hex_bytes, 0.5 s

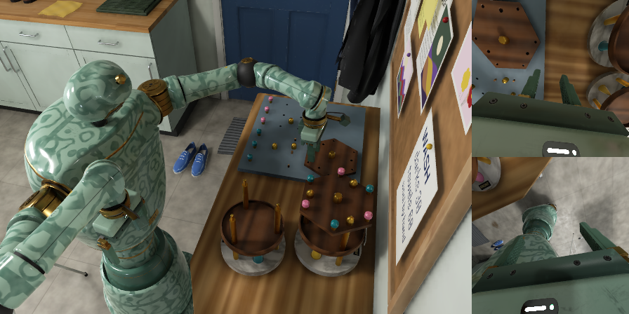R -291 771 502, 0 100 0, -41 0 -91, 110. L 199 850 845, 7 100 -4, -43 -1 -90, 40. Base. Camera 1016, -4 71 70, 100 5 0

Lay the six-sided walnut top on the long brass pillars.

8008008008008008000008E5336B0D8048637ECA35800800800
